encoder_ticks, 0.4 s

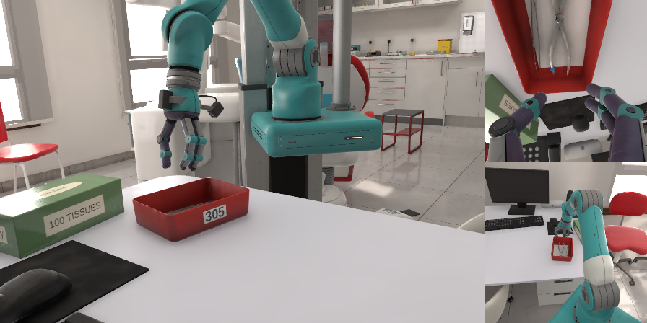R joints 40 40 91 -4 37 -92, 452 -309 118, 25 -14 -96, 77 63 11, 45, tips 0 -30 123, 10 30 123, -10 29 123. Torso joints 495. Camera 1170 -277 293, -96 11 -25, 12 99 -4
2498,2502,3087,1998,2474,1002,45,0,-30,123,10,30,123,-10,29,123,495

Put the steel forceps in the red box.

2498,2475,3071,1978,2526,994,45,0,-30,123,10,29,123,-10,28,123,495
